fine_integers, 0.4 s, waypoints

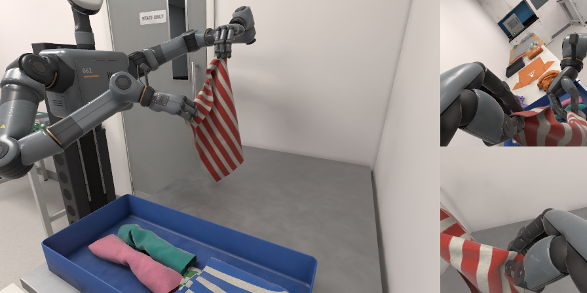R 508 25 1110, 13 84 -52, 99 -15 1, 0, tips 18 45 120, 24 58 124, 6 58 123, -13 54 121. L 560 149 1288, 3 -38 -92, -7 92 -38, 0, tips 17 -40 123, 24 -56 124, 6 -55 124, -13 -51 121. Base. Camera 975 -640 1260, -45 83 -32, 88 47 0
50781,2505,111004,-17347,-15061,-9798,0,1757,4519,12004,2449,5785,12409,560,5772,12339,-1318,5394,12122,55979,14907,128766,-1220,30646,-6051,0,1687,-4016,12253,2428,-5558,12392,560,-5517,12406,-1296,-5144,12093,0,0,0

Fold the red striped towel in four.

50776,2502,111010,-17347,-15060,-9798,0,1973,6202,11192,2349,4289,11801,560,5224,12108,-1335,5475,12124,55976,14914,128776,-1220,30645,-6052,15,1733,-4311,12161,2444,-5346,12323,560,-5484,12411,-1312,-5220,12092,5,0,2
